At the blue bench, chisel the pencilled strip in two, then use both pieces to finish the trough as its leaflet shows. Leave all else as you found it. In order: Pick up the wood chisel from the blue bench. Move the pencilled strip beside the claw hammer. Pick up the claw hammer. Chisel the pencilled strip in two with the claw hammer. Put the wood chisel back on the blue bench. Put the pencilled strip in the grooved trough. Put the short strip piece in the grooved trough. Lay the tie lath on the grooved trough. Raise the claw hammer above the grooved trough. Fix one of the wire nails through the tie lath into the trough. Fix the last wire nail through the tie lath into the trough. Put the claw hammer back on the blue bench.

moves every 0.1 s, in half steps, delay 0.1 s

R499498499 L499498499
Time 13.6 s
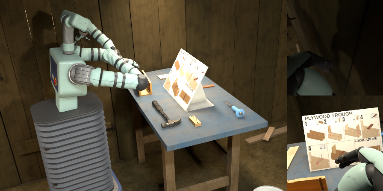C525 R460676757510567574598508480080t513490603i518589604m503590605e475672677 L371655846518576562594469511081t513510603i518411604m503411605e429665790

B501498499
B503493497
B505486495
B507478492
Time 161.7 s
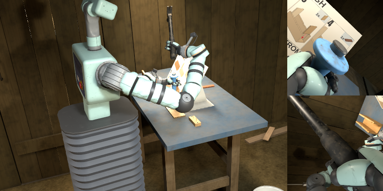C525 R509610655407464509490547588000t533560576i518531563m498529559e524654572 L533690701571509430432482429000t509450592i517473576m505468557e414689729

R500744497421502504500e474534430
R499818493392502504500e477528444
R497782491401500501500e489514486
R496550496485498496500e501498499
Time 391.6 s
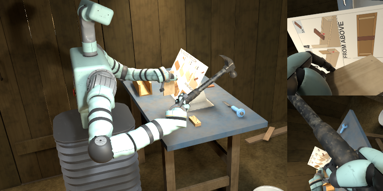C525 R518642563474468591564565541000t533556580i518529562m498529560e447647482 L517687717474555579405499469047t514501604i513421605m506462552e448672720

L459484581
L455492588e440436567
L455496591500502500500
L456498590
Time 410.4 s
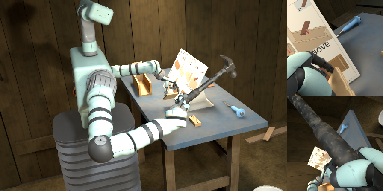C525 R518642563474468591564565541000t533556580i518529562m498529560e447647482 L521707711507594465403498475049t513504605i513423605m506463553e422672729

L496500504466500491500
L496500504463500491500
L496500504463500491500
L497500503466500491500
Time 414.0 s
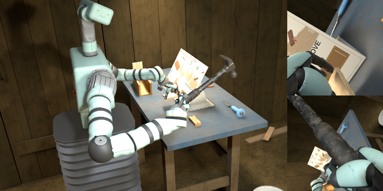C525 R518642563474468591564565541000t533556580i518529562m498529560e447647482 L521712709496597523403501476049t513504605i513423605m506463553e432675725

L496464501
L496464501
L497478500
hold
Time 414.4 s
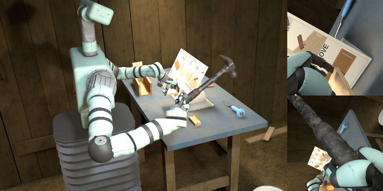C525 R518642563474468591564565541000t533556580i518529562m498529560e447647482 L521705709495597524403501476049t513504605i513423605m506463553e434674725

Lt500486502m500499499
hold
L497498503497500500500t500489502i501514501
L496506504486500497500t500492501i501511501
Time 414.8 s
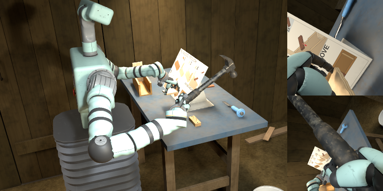C525 R518642563474468591564565541000t533556580i518529562m498529560e447647482 L521705709495597524403501476049t513504605i513423605m506462552e434674725

L496514504475500494500t500494501i500508501
L496516504470500492500t500495501i500506500
L496514507470500492500t500495501i500505500m500501501
L497508506482500495500t500496501i500504500
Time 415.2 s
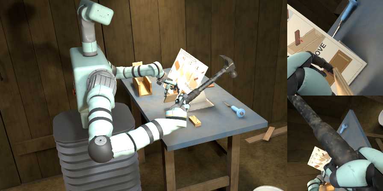C525 R518642563474468591564565541000t533556580i518529562m498529560e447647482 L521708709499600505403500476047t513503605i513426606m506462552e430673726

L497502503t500496500i500502500m500501502
Lm500500502
Lt500501499i500496500m500501509
Lt500501499
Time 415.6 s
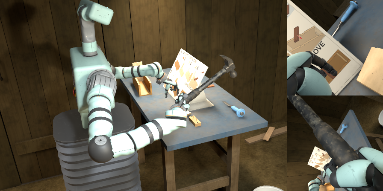C525 R518642563474468591564565541000t533556580i518529562m498529560e447647482 L521709709500600500403500476040t513498606i513429606m506463555e428673727

Lt500500499
Lt500498499
Lt500499500i500501500
L500502497500498500500t500498501i500503500m500500499
L519520473500484500500t500502501i500499500
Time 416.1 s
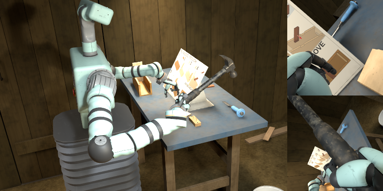C525 R518642563474468591564565541000t533556580i518529562m498529560e447647482 L521709709500600500403500476041t513498604i513424606m506464562e428673727

L536540448500470500500t500508500i500491500m499500500
L545550437500466500500t500512498i500486498
L546552436501466499500t500510498i500489498m500500501
L540550441501466499500
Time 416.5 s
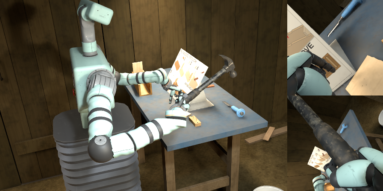C525 R518642564474468591564565541000t533556580i518529562m498529560e447647482 L528717700499600500409499459052t513505605i513416606m505464562e437681716

L533546451500472497500
L517538472500484497500
L503530492
L499526501
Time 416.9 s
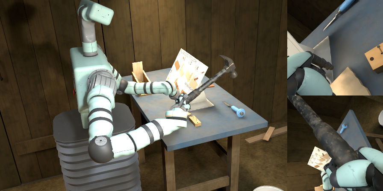C525 R518642563474468591564565541000t533556580i518529562m498529560e447647482 L536728689500600500419499442060t513510603i513412604m505464562e445687702

L497526503
hold
L497502500
hold
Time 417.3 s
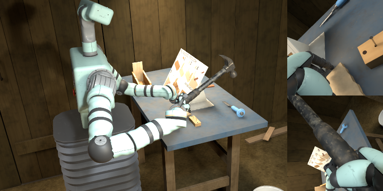C525 R518642563474468591564565541000t533556580i518529562m498529560e447647482 L536733689500600500419500442060t513511603i513411604m505464562e445687701

hold
Lt500497501i500503501
Lt500492501i500508501
Lt500489501i500512501
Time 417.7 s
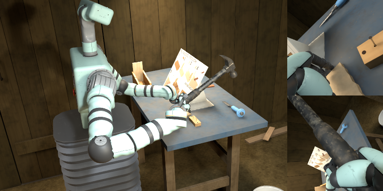C525 R518642563474468591564565541000t533556580i518529562m498529560e447647482 L536734689500600500419500442058t513509604i513413605m505464562e445687701

Lt500494500i500505500
Lt500499500
Lt500493501i500507501m500500499
Lt500485502i500516502m500500497
Lt501479501i501521501
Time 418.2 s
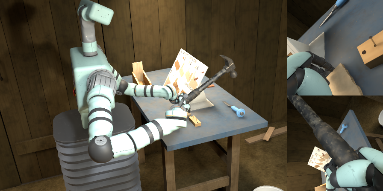C525 R518642563474468591564565541000t533556580i518529562m498529560e447647482 L536734689500600500419500442048t513502604i513421605m505464562e445687701

Lm500500497
Li501521500m500500497
hold
Lm500500497
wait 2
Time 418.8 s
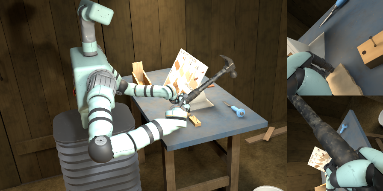C525 R518642563474468591564565541000t533556580i518529562m498529560e447647482 L536734689500600500419500442046t513501605i513422606m505464556e445687701

L485494493m500500498
L473490487
L470490495500508500500e477500517
L470492512500518500500t499480501m500499499
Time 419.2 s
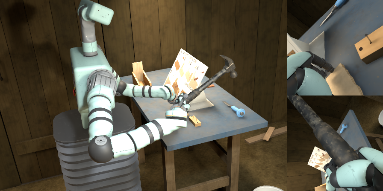C525 R518642563474468591564565541000t533556580i518529562m498529560e447647482 L532733688500600500418500442046t513501605i513422606m505464554e443688701

L470494529500528500500
L471494539500534500500
L471496542499538501500
L468496539497538500500
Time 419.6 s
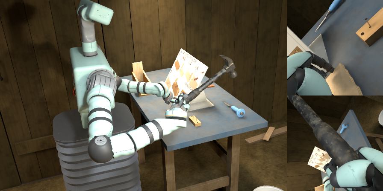C525 R518642563474468591564565541000t533556580i518529562m498529560e447647482 L526732694500600501408500462047t512501605i513422606m505463554e436685711

L467496532499538499500t501479500m500499499
L467498524500538500500
L469498522500536500500
L469496522499536501500
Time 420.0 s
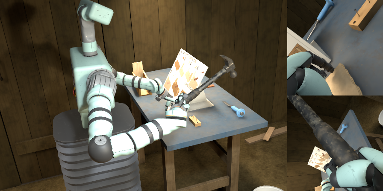C525 R518642563474468591564565541000t533556580i518529562m498529560e447647482 L520732700500600501401500490047t512501605i513422606m505462553e429677724

L467496524499538501500
L467496524499538499500
L467498524497538500500
L467498524499538501500
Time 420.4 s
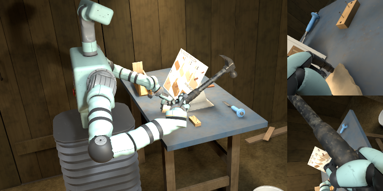C525 R518642563474468591564565541000t533556580i518529562m498529560e447647482 L513732705500600500402500518047t512501605i513422606m505462553e425667733

L469496525500536500500
L470496524500536500500
L471498525499538501500t502480501i501520500
L471498525499538501500
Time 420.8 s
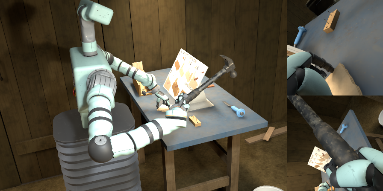C525 R518642563474468591564565541000t533556580i518529562m498529560e447647482 L507732710500600501411500545047t512501605i513422606m505462553e424655739

L476496521500536500500
L481496515500538500500
L486496511497538500500
L490498510497538500500
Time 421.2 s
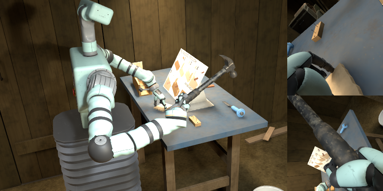C525 R518642564474468591564565541000t533556580i518529562m498529560e447647482 L502732714500600500427500569047t513501605i513422606m505462553e424652741

L491498508500538500500
L493496507500538500500
L494496508500536500500
L494498508501536501500
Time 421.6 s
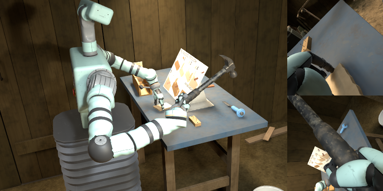C525 R518642564474468591564565541000t533556580i518529562m498529560e447647482 L501732716500600499450501586047t513501605i513422606m505462553e426655739

L494498508501536501500
L494498508500538500500
L496496510500538500500
L496496510501536499500
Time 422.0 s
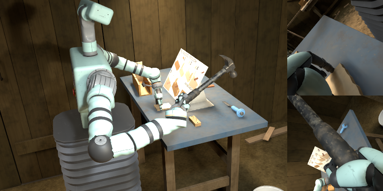C525 R518642564474468591564565541000t533556580i518529562m498529560e447647482 L500732718500600499476501597047t513501605i513422606m505462553e432656737

L497498508501536499500
L497498508501538501500
L498496510501538501500
L498496510500536500500
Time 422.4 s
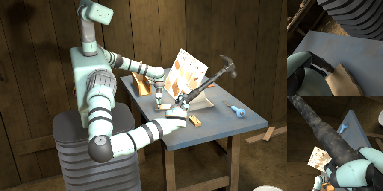C525 R518642564474468591564565541000t533556580i518529562m498529560e447647482 L500732720500600500505500600047t513501605i513422606m505462553e438657735

L498498510500536500500
L500498508500536500500t500479500
L501496510503536500500
L501496510503538500500
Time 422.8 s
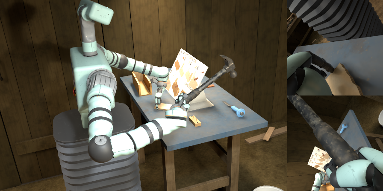C525 R518642564474468591564565541000t533556580i518529562m498529560e447647482 L500732722500600499532501595047t513501605i513422606m505462553e445658732

L501496510500538500500
L504496507500536500500
L504498507501536501500
L501498507501538501500
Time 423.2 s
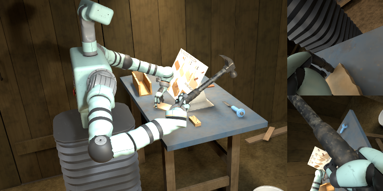C525 R518642563474468591564565541000t533556580i518529562m498529560e447647482 L501732724500600499558500582047t513501605i513422606m505462553e452658728

L503496506501538499500
L504496507501536499500
L504498507500536500500
L504500504500536500500
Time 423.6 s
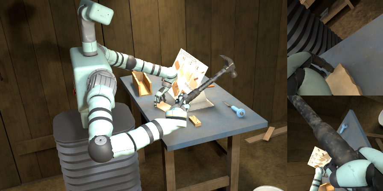C525 R518642563474468591564565541000t533556580i518529562m498529560e447647482 L503732726500600500578500562047t513501605i513422606m505462553e458658724

L501504504500524500500
L499508501500510500500
hold
L497500500501500499500
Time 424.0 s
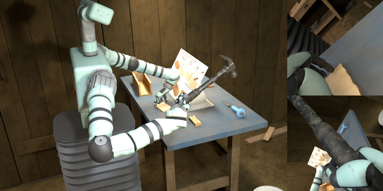C525 R518642563474468591564565541000t533556580i518529562m498529560e447647482 L503734726500600499587501550047t513501605i513422606m505462553e462659721

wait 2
Lt500485501i501515501
Lt500495501i500505501
Lt500501500i500499500
Lt500501500i500499500
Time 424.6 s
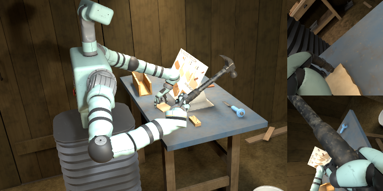C525 R518642563474468591564565541000t533556580i518529562m498529560e447647482 L504734726500600500587500550050t513503605i512420606m505462553e462659721

Lt500501500i500498500
Lt500502500i500498500
Lt500505499i500495499m500501501
Lt500507498i500492498m500501504
Lt501507498i501491497m500500505
Li501495498m500500505
Lt500501500i501500500m500500505
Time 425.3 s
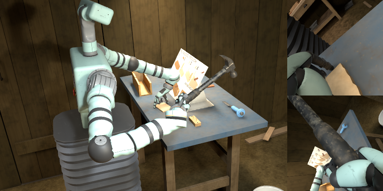C525 R518642563474468591564565541000t533556580i518529562m498529560e447647482 L503734726500600500587500550061t513510603i512411604m505463556e462659721

Lm500501504
Li500499500m500501503
hold
Lm500500501
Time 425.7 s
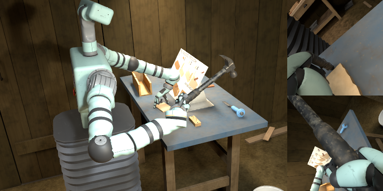C525 R518642563474468591564565541000t533556580i518529562m498529560e447647482 L503734726500600500587500550061t513511603i513412604m505463561e462659721

hold
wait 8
L499474501
L497454503500498500500
L496464501503486497500e484476529
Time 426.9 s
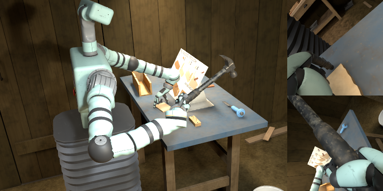C525 R518642563474468591564565541000t533556580i518529562m498529560e447647482 L504732726500600500587500550061t512511603i513411604m505463562e461658722

L496482501506474494500
L496492501507468493500
L496494501509466492500
L496494501509464492500
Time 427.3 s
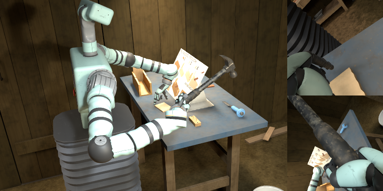C525 R518642563474468591564565541000t533556580i518529562m498529560e447647482 L504727726503600505577494563061t512511603i513411604m505463562e456654728

L497494500507464490500
L496494499506466492500
L494494500507466493500
L496496501507466493500
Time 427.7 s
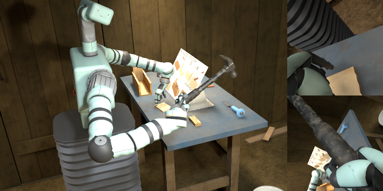C525 R518642563474468591564565541000t533556580i518529562m498529560e447647482 L503726726507599513557485581061t512511603i513411604m505463562e449653733

L497496500507466493500
L497496500507464496500
L497498500506464497500
L499498501506464497500
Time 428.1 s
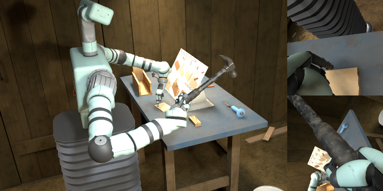C525 R518642563474468591564565541000t533556580i518529562m498529560e447647482 L503726727507598521533478592061t513511603i513411604m505463562e443652736

L499498501507464499500
L497498500507464499500
L497498500506466500500
L499496501504466499500
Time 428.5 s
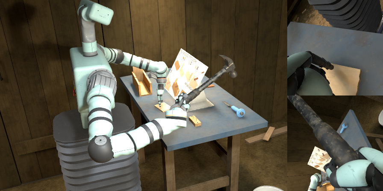C525 R518642564474468591564565541000t533556580i518529562m498529560e447647482 L503726727501596527506473596061t513511603i513411604m505463562e440651738

L499496501506464497500
L499498501504464499500
L499498501500464500500
L499498501497464500500
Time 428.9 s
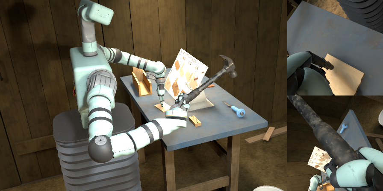C525 R518642563474468591564565541000t533556580i518529562m498529560e447647482 L503726727494595530480469593061t513511603i513411604m505463562e437650739

L497498503496464499500
L497498503496464499500
L497496503496464499500
L497496503496464499500
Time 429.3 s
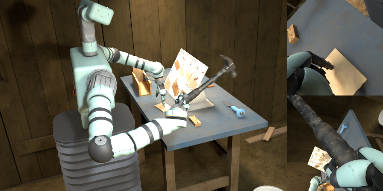C525 R518642564474468591564565541000t533556580i518529562m498529560e447647482 L503726727486596525455471584061t513511603i513411604m505463562e434649740

L497498503497464500500e491490506
L499498501496466499500
L500498503494466497500
L497498503492466497500
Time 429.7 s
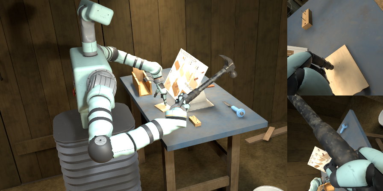C525 R518642564474468591564565541000t533556580i518529562m498529560e447647482 L503726728481597518433474570061t513511603i513411604m505463562e432648741

L496496504489466494500
L496496504487466493500
L496498504487466493500
L496498504487466496500
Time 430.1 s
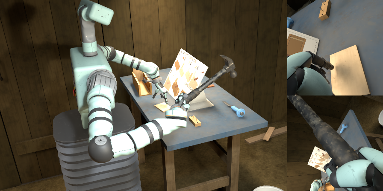C525 R518642564474468591564565541000t533556580i518529562m498529560e447647482 L503726728481598505416481551061t513511603i513411604m505463562e427647742

L497498503487466496500
L497498503487466493500
L496498504487466493500
L494498503489468494500
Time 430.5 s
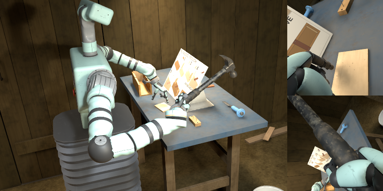C525 R518642564474468591564565541000t533556580i518529562m498529560e447647482 L503726728485598490405489529061t513511603i513411604m505463562e423647743

L494498503487468493500
L494498503485468493500
L496500504482468493500
L496500504482470493500
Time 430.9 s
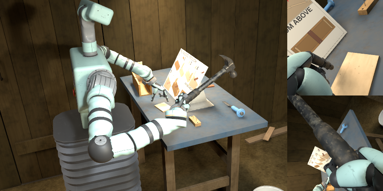C525 R518642564474468591564565541000t533556580i518529562m498529560e447647482 L503726728494597478400495505061t513511603i513411604m505463562e419646743

L494498503482470493500
L494498503482470493500
L494500503482470493500
L494500503483468491500
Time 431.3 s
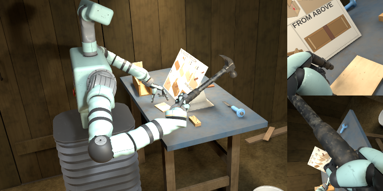C525 R518642564474468591564565541000t533556580i518529562m498529560e447647482 L503726729506593464402499482061t513511603i513411604m505463562e415647743

L496500501483468491500
L494500500482470493500
L494500500482472493500
L496498501489482494500
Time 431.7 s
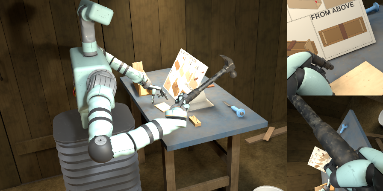C525 R518642564474468591564565541000t533556580i518529562m498529560e447647482 L502727729520587454409500460061t513511603i513411604m505463562e411648743

hold
hold
hold
hold
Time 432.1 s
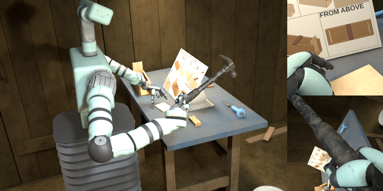C525 R518642564474468591564565541000t533556580i518529562m498529560e447647482 L502727729526584452412500452061t513511603i513411604m505463562e408651741

hold
hold
hold
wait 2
L496510499
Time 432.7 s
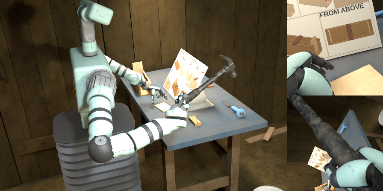C525 R518642564474468591564565541000t533556580i518529562m498529560e447647482 L502727729526584452412500452061t513511603i513411604m505463562e408651741

L496524499500498500500
L496524499
L496518501
L496514501
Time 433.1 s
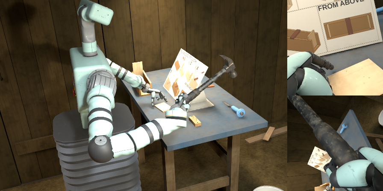C525 R518642564474468591564565541000t533556580i518529562m498529560e447647482 L502732729526584452412500452061t513511603i513411604m505463562e409654740

L496512501
L499506501
hold
hold
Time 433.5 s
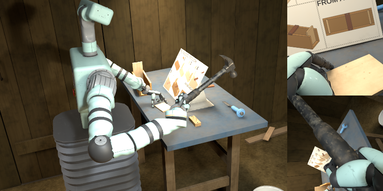C525 R518642564474468591564565541000t533556580i518529562m498529560e447647482 L502734729526584452412500452061t513511603i513411604m505463562e410655740

Lt500492502i499502501
Lt500490501i499508501
Lt500491501i500511501
Lt499493500
Lt499493500i500502499
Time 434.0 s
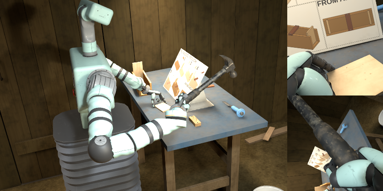C525 R518642563474468591564565541000t533556580i518529562m498529560e447647482 L502734729526584452412500452051t514504604i513418606m505463562e410655740

Lt499494501i499501501
Lt499487501i500509502m500500498
Lt499481501i500518502m500500497
Lt499479500i500521501
